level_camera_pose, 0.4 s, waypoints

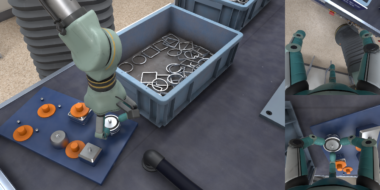R -84 506 378, 1 100 3, -95 2 -31, 44, tips 0 -30 133, 25 15 133, -26 16 133. L 97 168 1255, 0 100 0, 22 0 -98, 142, tips 0 82 147, 71 -41 147, -71 -41 147. Base. Camera 546, 0 73 69, 100 0 0
R479627345501600503405502469044t500500500i500500500m500500500 L524542564500600500522500402142t500500500i500500500m500500500 B500500500

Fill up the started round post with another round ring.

R479627345501600502405501469047t500498500i502501500m498501500
